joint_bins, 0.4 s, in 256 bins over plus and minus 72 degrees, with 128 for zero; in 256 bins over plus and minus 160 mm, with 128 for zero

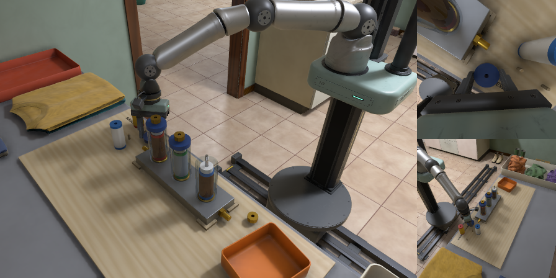R joints 27 76 6 39 3 61 -65, 725 -276 32, 14 10 -99, 62 -79 0, 56. Torso joints 580. Base. Camera 1178 445 688, -55 -56 -63, -72 69 1

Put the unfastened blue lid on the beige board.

128 128 128 128 128 128 128 166 128 128 128 128
